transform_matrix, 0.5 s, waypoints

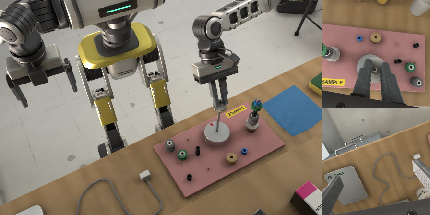R 368 -247 338, 0 0 -100, 0 100 0, 110. L 447 179 194, 49 0 -87, 0 -100 0, 15. Base. Camera 992 -152 970, -59 17 -79, 35 94 -6
right matrix: -1.000 0.002 0.001 0.368 0.002 1.000 0.000 -0.247 -0.001 0.000 -1.000 0.338; gripper: 0.110
left matrix: 0.875 0.003 0.485 0.447 0.002 -1.000 0.003 0.179 0.485 -0.002 -0.875 0.194; gripper: 0.015
base: 0.000 0.000 0.000

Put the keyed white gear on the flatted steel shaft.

left matrix: 0.874 0.003 0.486 0.447 0.002 -1.000 0.003 0.179 0.486 -0.002 -0.874 0.128; gripper: 0.000
